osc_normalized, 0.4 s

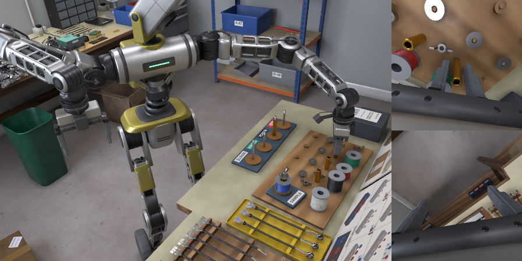R 352 -305 291, 0 0 -100, 0 100 0, 110. L 468 524 53, 0 0 -100, -76 64 0, 29. Base. Camera 1229 -304 868, -77 29 -56, 39 92 -7

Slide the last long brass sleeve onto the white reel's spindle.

[0.000, 0.000, 0.000, 0.000, 0.000, 0.000, -1.00, 0.000, 0.000, 0.030, 0.000, 0.000, 0.000, 0.99, 0.000, 0.000, 0.000]
